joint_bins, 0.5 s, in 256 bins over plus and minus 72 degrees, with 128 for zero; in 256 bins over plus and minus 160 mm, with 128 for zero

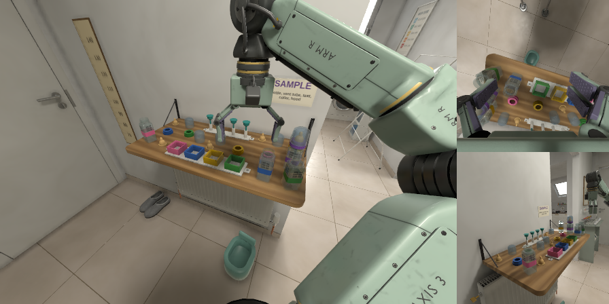R joints 50 122 -54 98 -49 115 -122, 578 77 211, 0 0 -100, -19 98 0, 120. Torso joints 619. Base. Camera 241 26 406, 79 24 -57, 29 -96 0

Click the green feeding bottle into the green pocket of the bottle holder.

145 131 118 126 127 120 162 185 128 128 128 128
